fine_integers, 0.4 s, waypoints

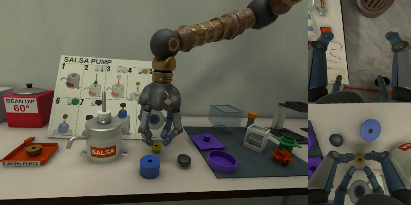R 491 -28 815, 0 0 -100, 93 37 0, 46, tips 0 -33 179, 33 0 179, 0 33 179, -33 0 179. L 339 481 1086, 8 -3 -100, -91 -40 -6, 195, tips 0 110 179, 110 0 179, 0 -110 179, -110 0 179. Base. Camera 103 217 1062, 83 -48 -28, -48 -87 7
49053,-2798,81487,17618,25996,-27,4574,0,-3260,17921,3267,9,17886,4,3274,17880,-3254,-9,17886,33851,48077,108554,-26148,17108,-1322,19540,0,10978,17881,10986,0,17877,-2,-10985,17878,-10985,0,17877,0,0,0

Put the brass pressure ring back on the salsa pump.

49056,-2780,80955,17605,25993,-9,4579,0,-3273,17924,3337,7,17896,4,3271,17907,-3273,-9,17883,33835,48040,108569,-26146,17111,-1322,19540,0,10979,17881,10986,0,17877,-2,-10987,17877,-10987,0,17877,1,-8,2
